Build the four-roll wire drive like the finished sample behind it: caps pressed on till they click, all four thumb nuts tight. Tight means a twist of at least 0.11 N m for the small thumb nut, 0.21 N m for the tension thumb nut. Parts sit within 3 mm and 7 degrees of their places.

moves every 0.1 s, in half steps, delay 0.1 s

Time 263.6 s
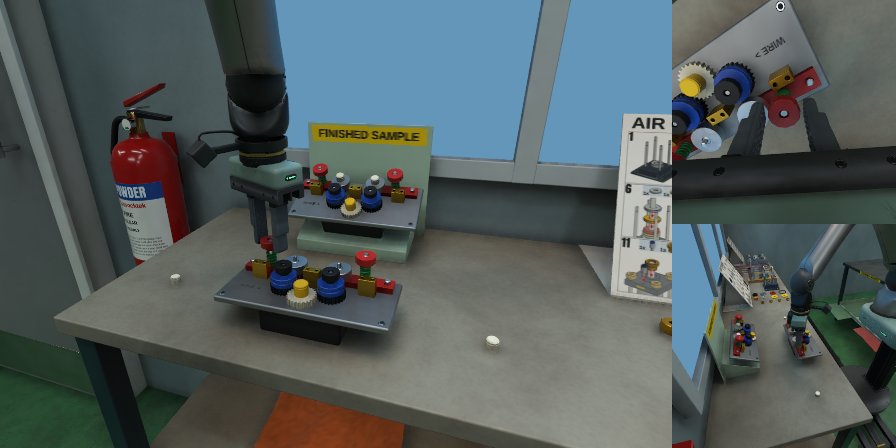C523 R474567377500600500425500567036e479452306

R500500500500502500483
hold
hold
hold
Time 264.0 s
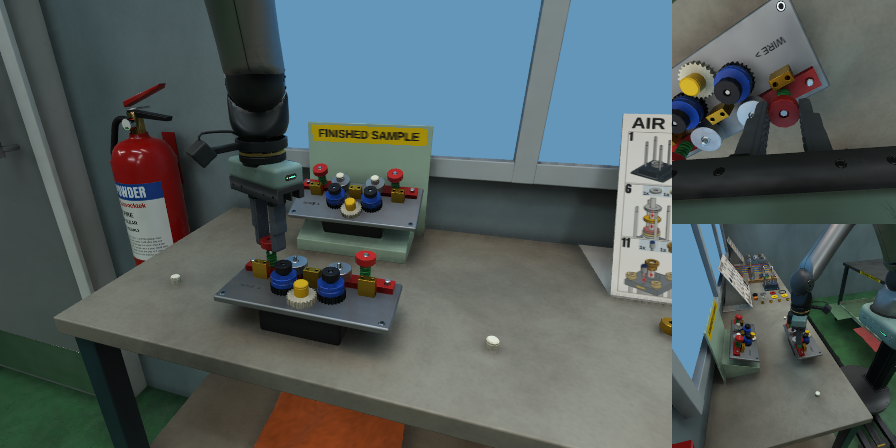C523 R474567377500600500426500567027e479452306

R500500500500504500500
R500500500500530500491
R500500500500560500500e475496500
R500500500500584500500
R500500500500600500500
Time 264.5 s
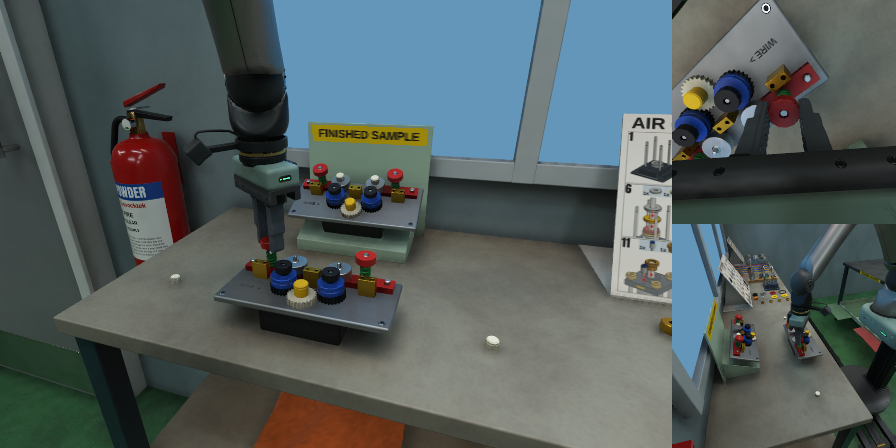C523 R474567377500600500443500582027e476451306

R500500500500606500500
R500500500500606500500
R500500500501606502500
R500502500501606502500
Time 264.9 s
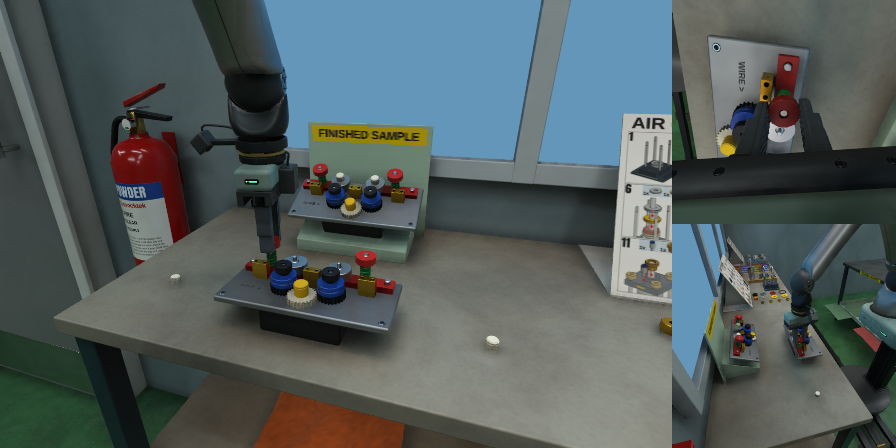C523 R474567377500600500519500598027e470451307

R500502500500606500500e462502504
R500502500500606500500
R501502502500606500500
R501502502500606500500
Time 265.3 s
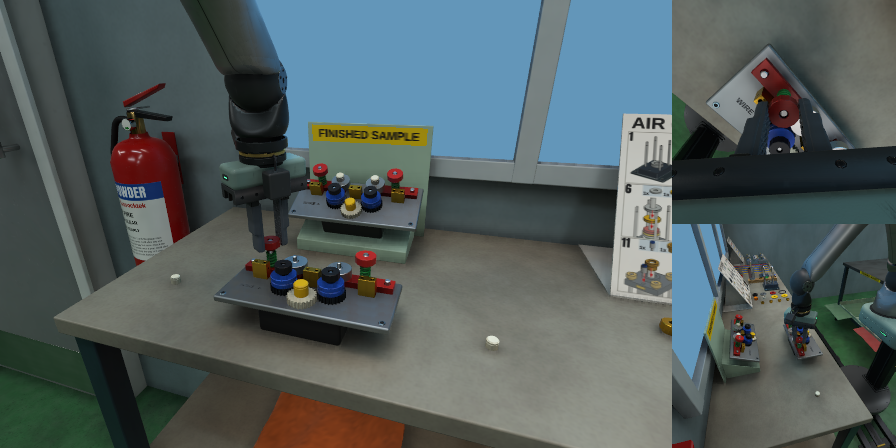C523 R474567377500600500585500553027e462451307

R501502502500608500500
R501502502500608500500
R501502502500606500500
R501502502500606500500e462510506
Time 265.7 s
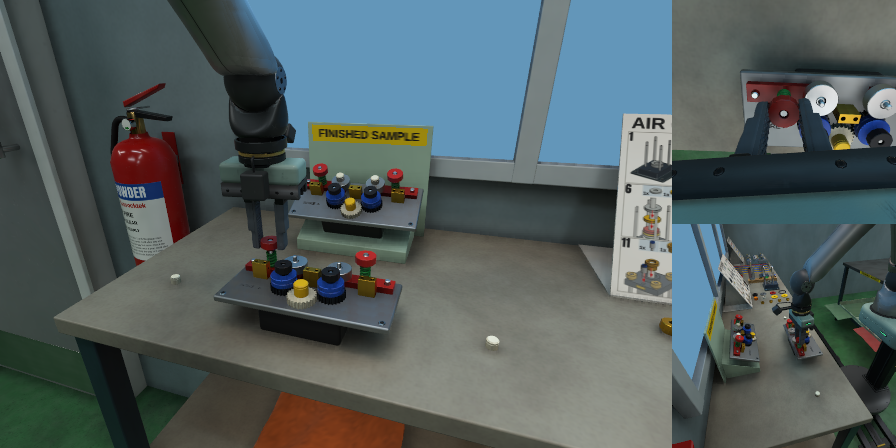C523 R474567377500600500596500473027e455452308

R502502501500606500500
R502502501500606500500
R502502501500606500500
R502502501500606500500
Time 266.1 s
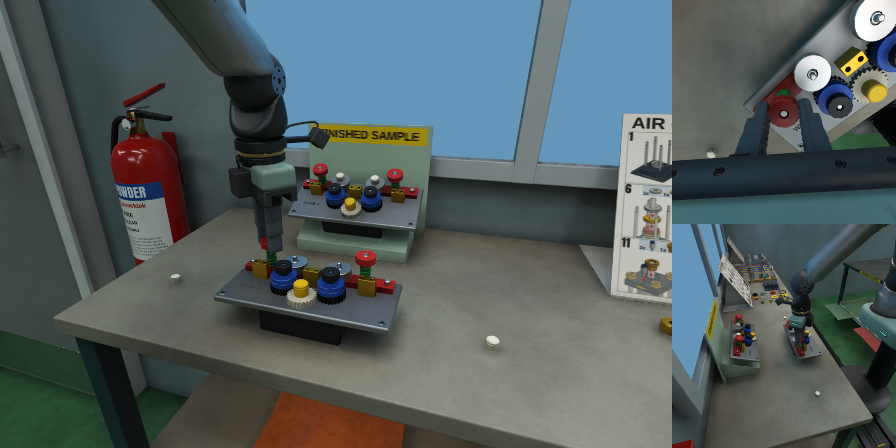C523 R474567377500600500546500411027e447454309

R502502499500608500500e460516506
R502502499502608499500
R502502499500606500500
R502502499500606500500
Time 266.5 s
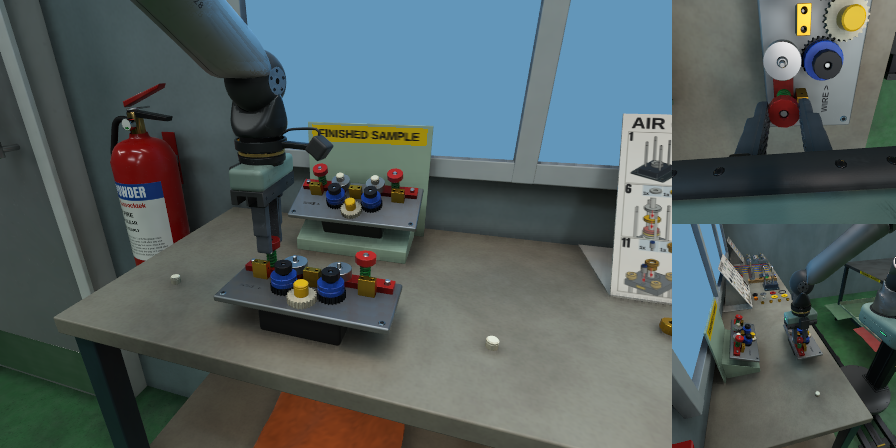C523 R474567377500600500466500406027e439458310

R502502499500606500500e460524504
R502502499500604500500
R502502499500592500500
R502502499500572500500
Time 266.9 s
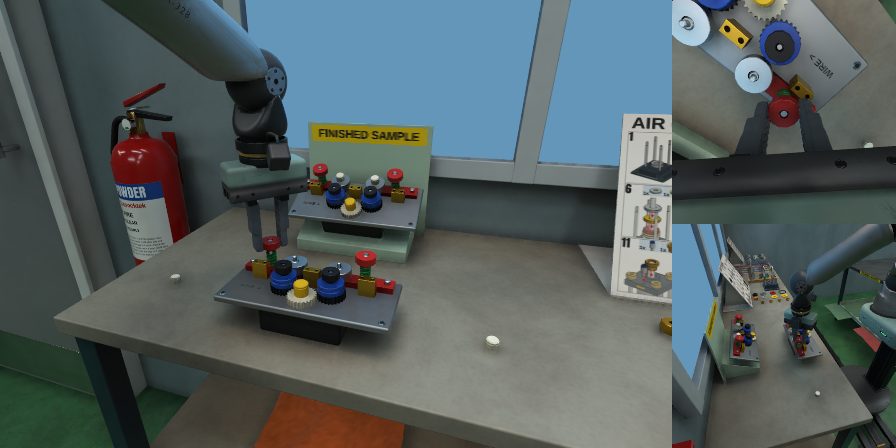C523 R474567377500600500408500460027e431463311

R502502499500542500500
hold
hold
R501500498500500500514
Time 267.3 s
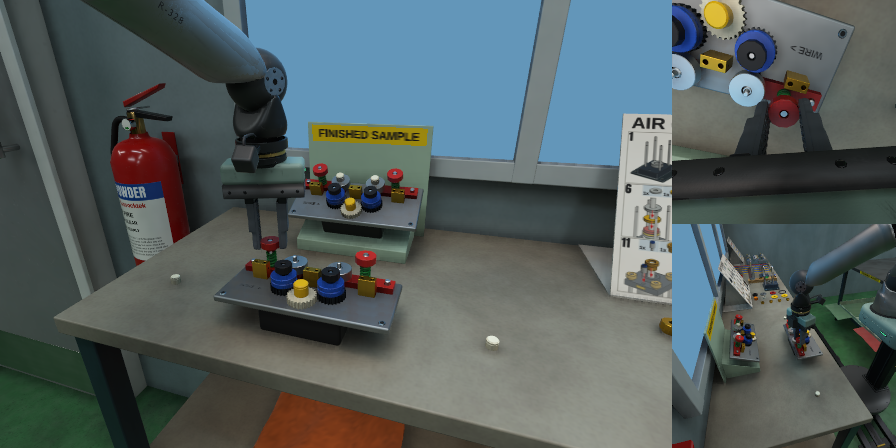C523 R474567377500600500400500494027e428465312

R501500498500500500509
R500500500
hold
R500502500500494500500
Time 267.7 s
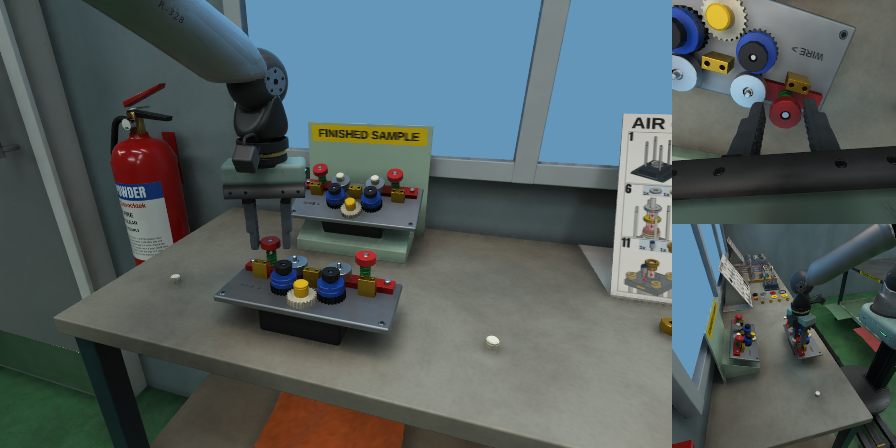C523 R474567377500600500400500494036e428465312

R500500500500468500500
R500500500500438500500
R500500500499416498500e522484496
R500500500499402498500
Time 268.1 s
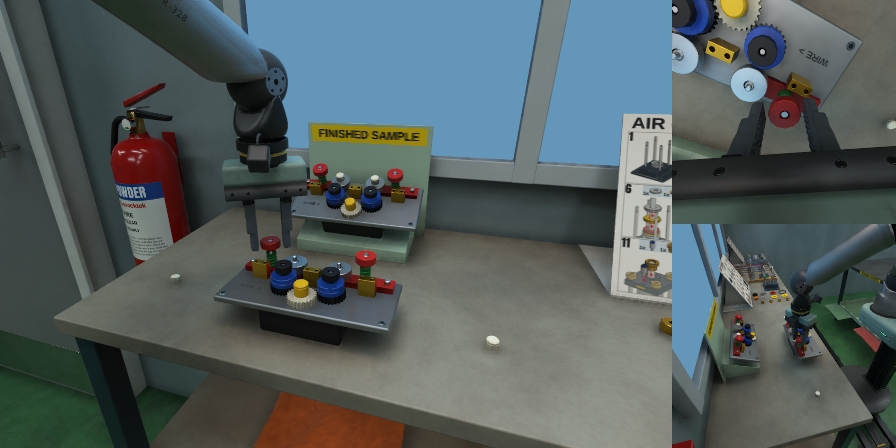C523 R474567377500600500405500470036e431463312

R498500501500394500500
R500500500501394502500
R500500500500394500500
R500498500500392500500
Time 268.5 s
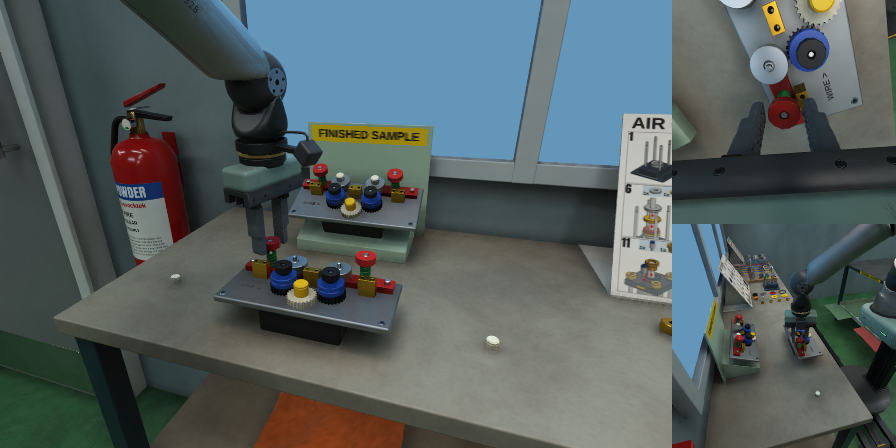C523 R474567377500600500454500411036e438458310

R500500500500394500500e531486494
R500500500500394500500
R500500500500392500500
R502498499500394500500
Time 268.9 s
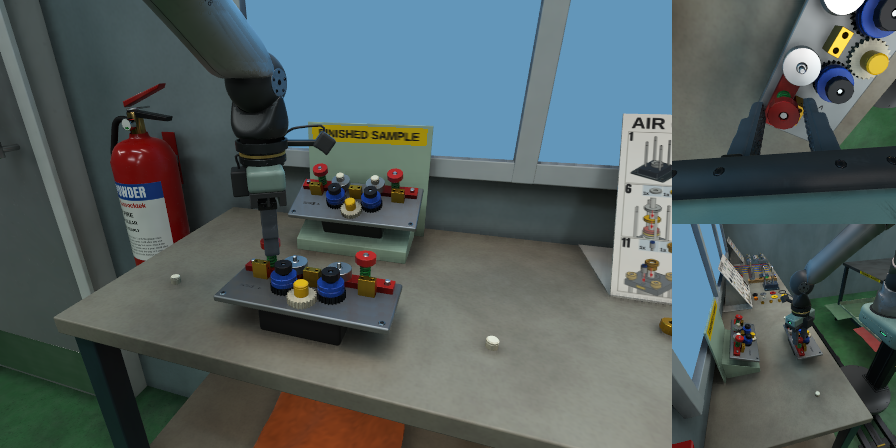C523 R474567377500600500534500406036e446455309

R500500500500394500500
R498500501500394500500
R500500500500394500500
R500500500500394500500
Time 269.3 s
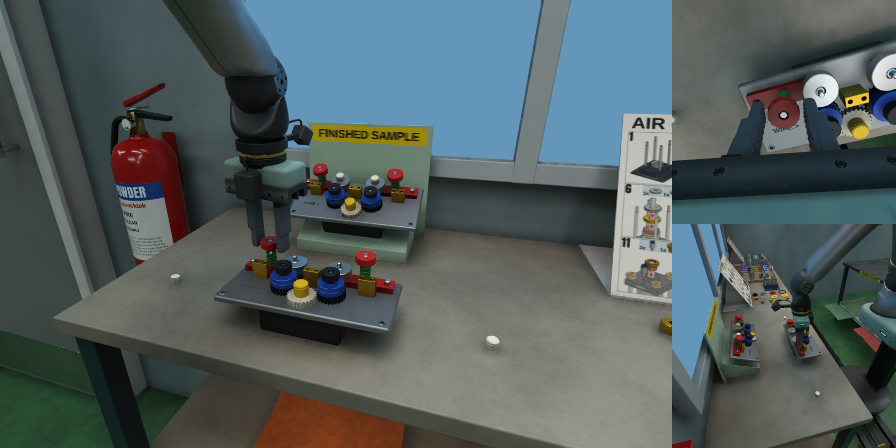C523 R474567377500600500592500462036e454453308

R500500500500394500500e526494497
R500500500500394500500
R500500500500394500500
R502500499500394500500
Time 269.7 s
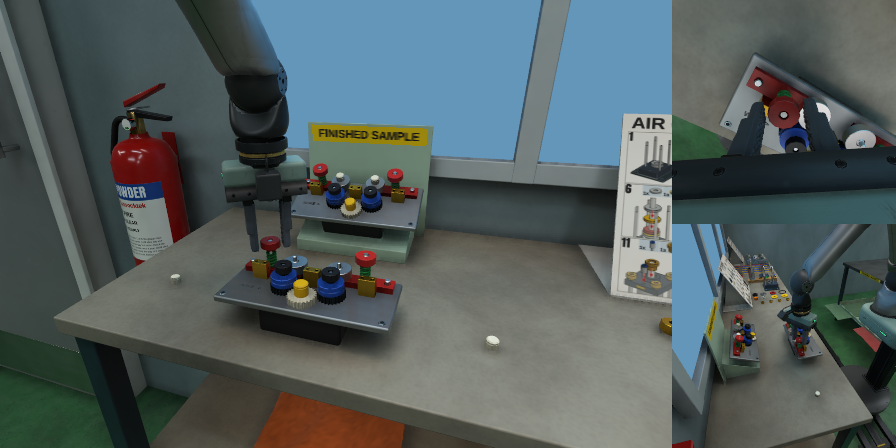C523 R474567377500600500591500542036e461451308

R500500500500394500500
R500500500502394499500
R500500500502394499500
R500500500500394500500
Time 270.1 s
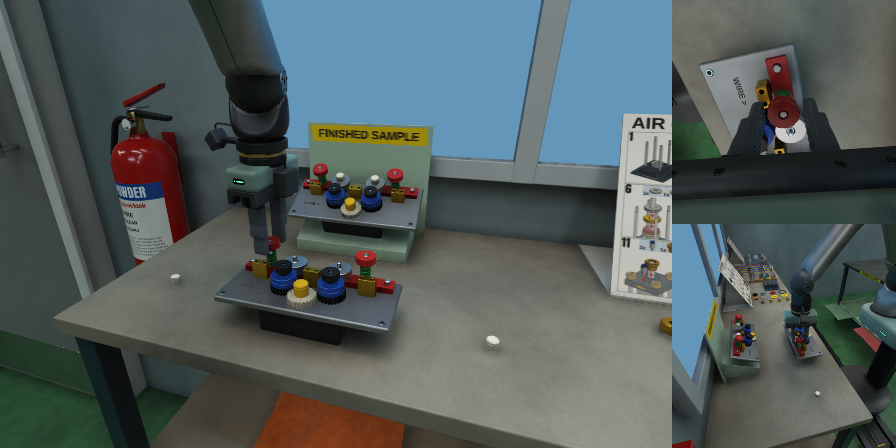C523 R474567377500600500531500595036e469451307

R500500500500394500500e524502498
R500500500500396500500
R498500499500408500500
R502500499500428500500
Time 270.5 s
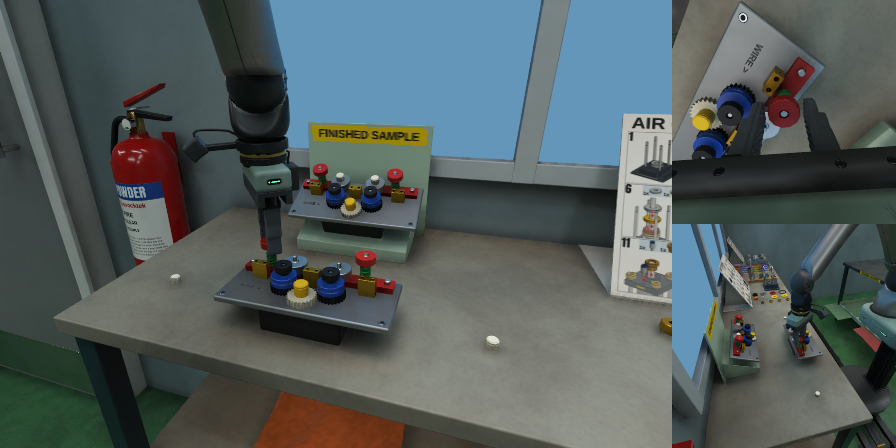C523 R474567377500600500452500588036e475451306

R500500500500458500500
hold
hold
R500500500500500500483
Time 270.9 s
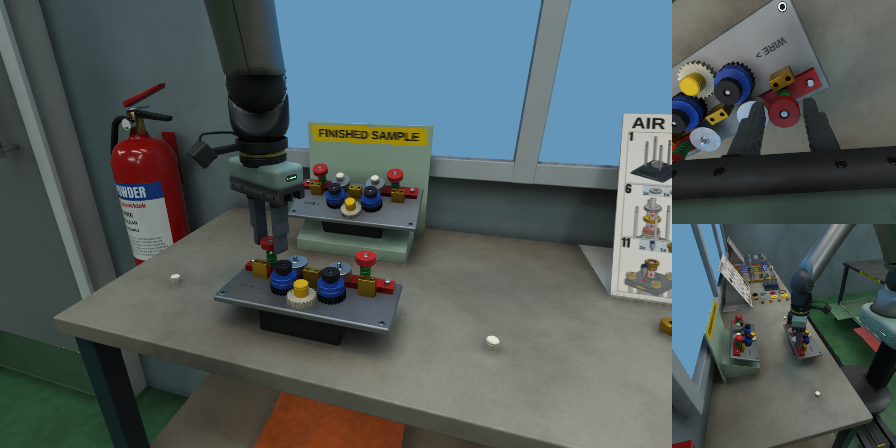C523 R474567377500600500425500566036e478452306

hold
hold
hold
R500500500500506500500
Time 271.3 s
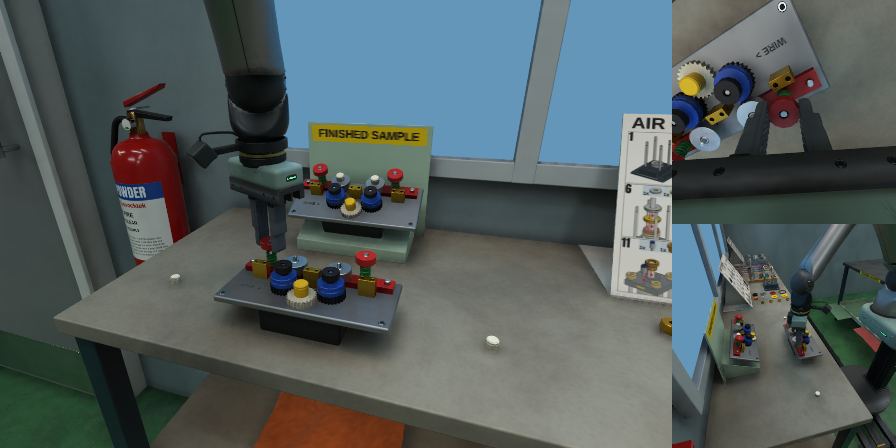C523 R474567377500600500425500566027e478452306

R500500500500532500492
R500500500500560500500
R500500500500584500500
R500500500500600500500
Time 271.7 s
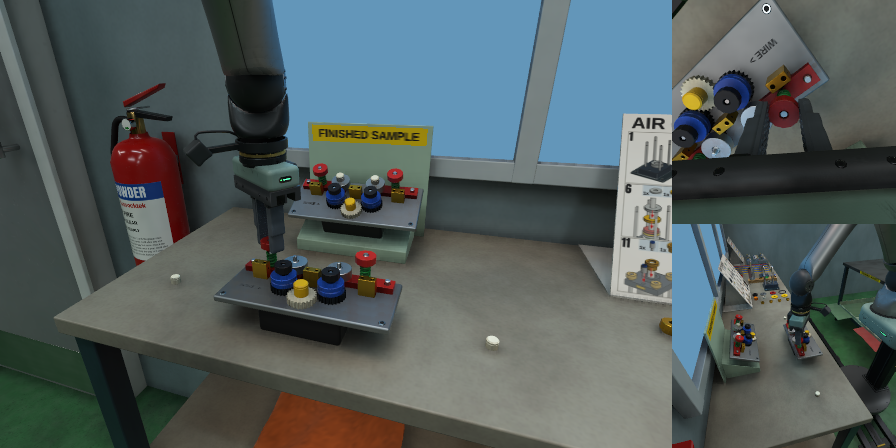C523 R474567377500600500443500582027e476451306

R500500500500606500500
R500500500500606500500
R500500500500606500500
R500500500500606500500e464500503
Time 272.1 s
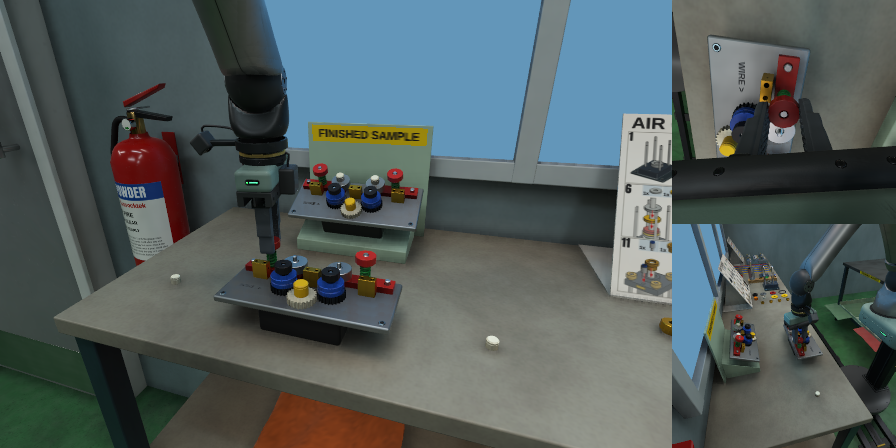C523 R474567377500600500518500598027e470451307

R500500500500606500500
R500500500500606500500
R500502500500606500500
R500502500500606500500
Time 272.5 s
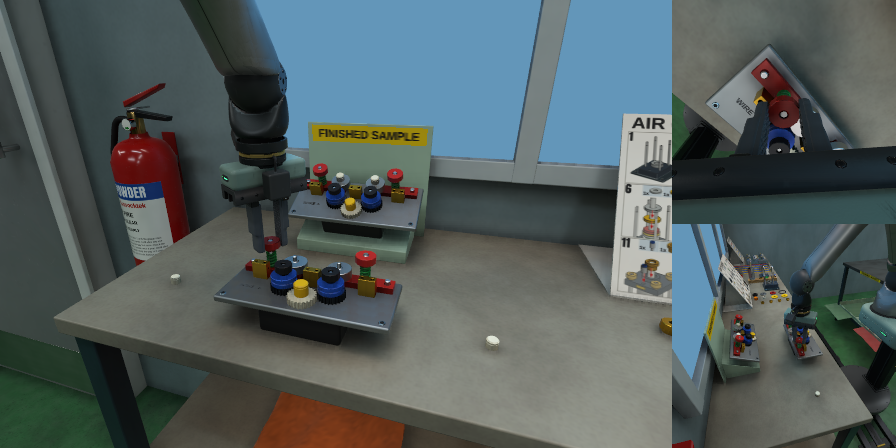C523 R474567377500600500584500554027e462451307

R500500500500608500500
R500500500500608500500e462508504
R500500500500606500500
R500500500500606500500
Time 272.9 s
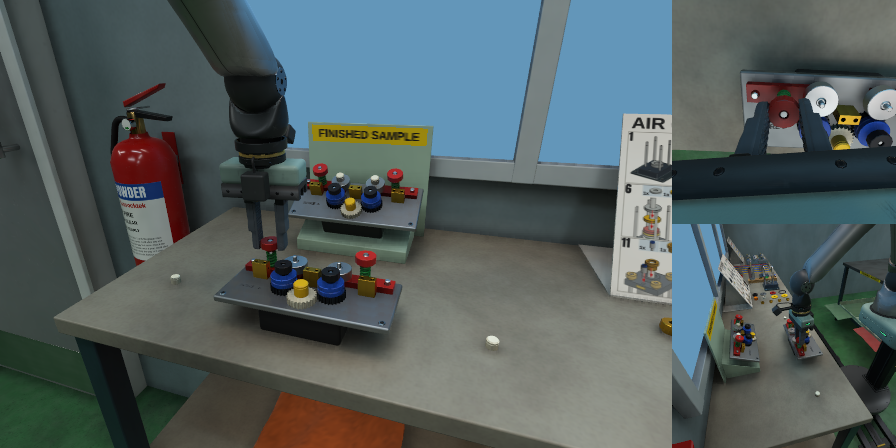C523 R474567377500600500597500474027e455452308

R502502499500606500500
R502502499500606500500
R502502499500606500500
R502502499500606500500e460516506
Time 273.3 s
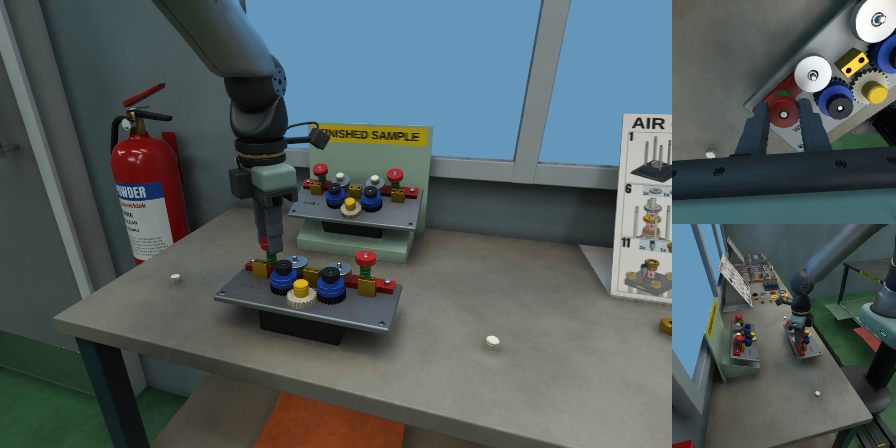C523 R474567377500600500547500412027e447454309

R502502499500608500500
R502502499500608500500
R502502499500606500500
R502502499500606500500
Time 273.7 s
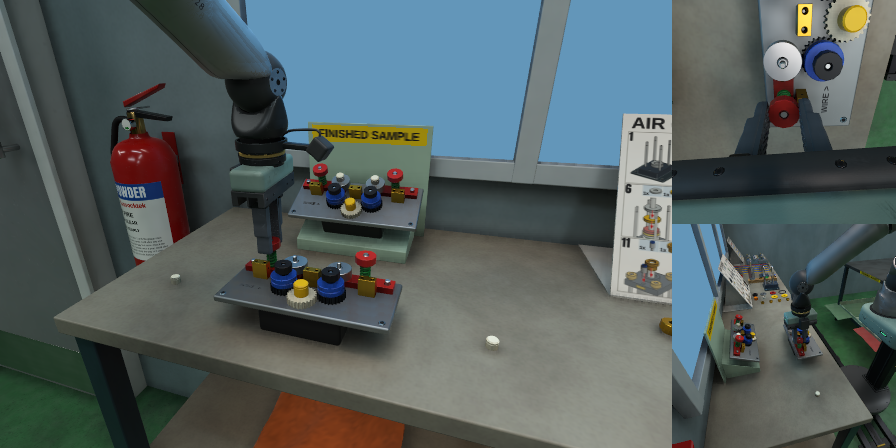C523 R474567377500600500467500406027e439458310

R502502499500606500500e458524507
R502502499500604500500
R502502499500592500500
R502502499499572498500
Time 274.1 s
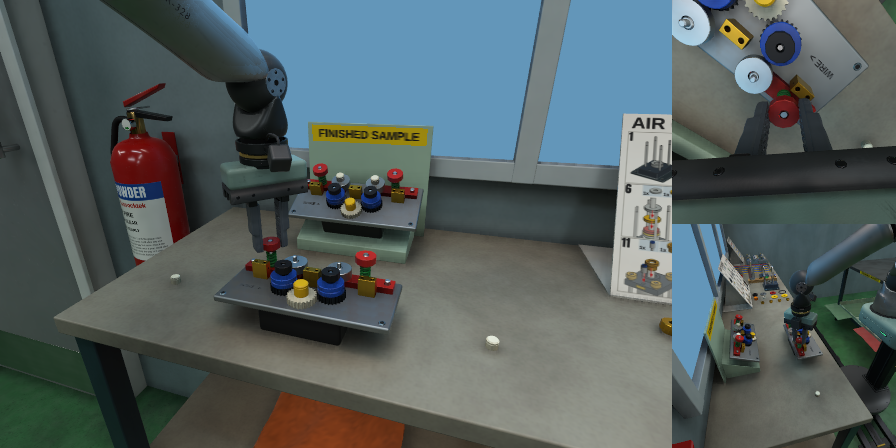C523 R474567377499600500409500459027e431463312

R502500499499540498500
R502500499500514500500
hold
hold
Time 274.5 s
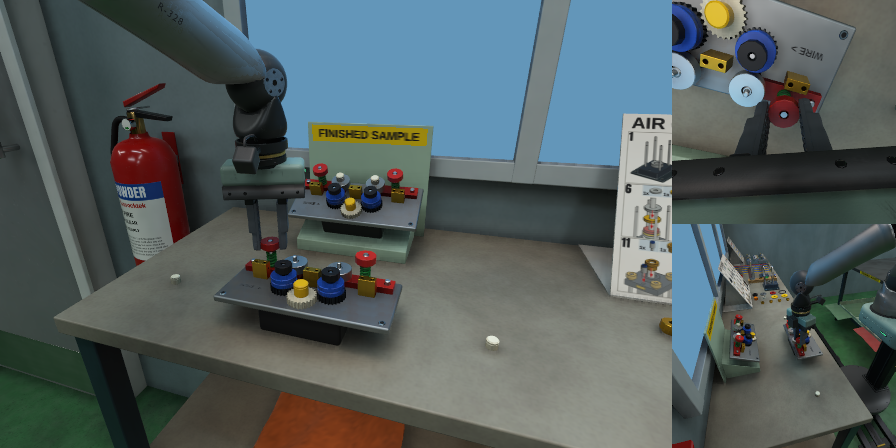C523 R474567377500600501400500493027e428465312

R500500500500498500515
R500500500500498500509
hold
hold
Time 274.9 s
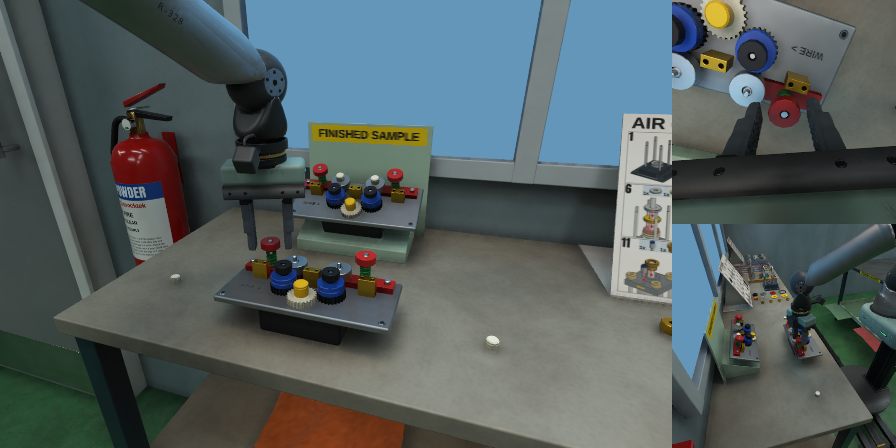C523 R474567377500600501400500493036e428465312

R500502500500484500500
R500502500500454500500
R500500500500426500500
R500498500499406498500e528480495
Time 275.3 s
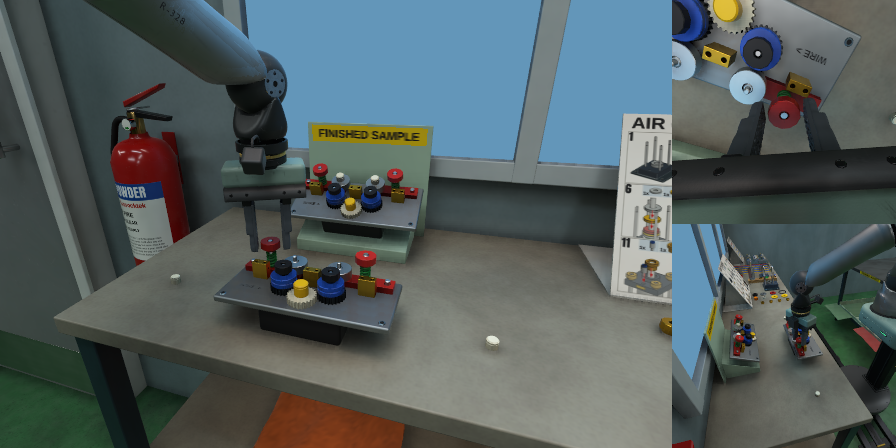C523 R474567377500600500403500477036e429464312

R500500500499396498500
R500500500500394500500
R502498499500394500500
R500500500500394500500
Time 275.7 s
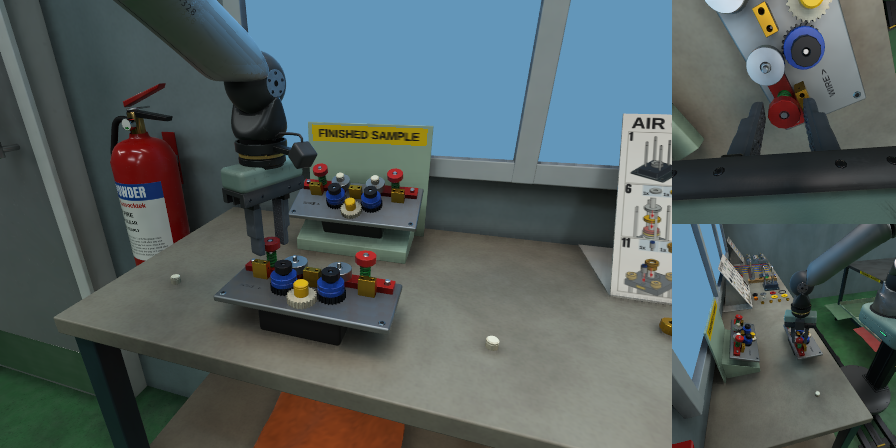C523 R474567377500600500446500416036e437459311

R500500500500394500500e532486496
R500500500500394500500
R499500498500394500500
R500500500500394500500
